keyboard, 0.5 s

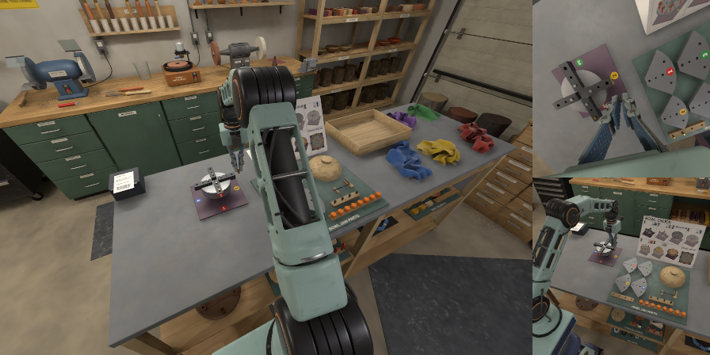R -113 549 656, 0 100 -1, 96 0 27, 6. Base. Camera 716, 0 68 73, 100 0 0

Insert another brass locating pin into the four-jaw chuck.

> a31 r2 w20 x6
